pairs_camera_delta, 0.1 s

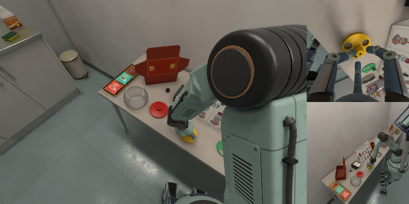R 189 166 715, 38 43 81, 90 -39 -21, 35, tips 0 -14 147, 27 16 147, -27 16 146. Base. Camera 736, 0 -56 -83

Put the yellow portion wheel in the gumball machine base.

position x=+0 y=+8 z=+12 rotation rx=+0.1 ry=-0.1 rz=+0.0 grip=+1 thumb thumb_x=+0 thumb_y=+0 thumb_z=+0 index index_x=+0 index_y=+0 index_z=+0 middle middle_x=+0 middle_y=+0 middle_z=+0 | base forward=+0 left=+0 turn_left=+0.0
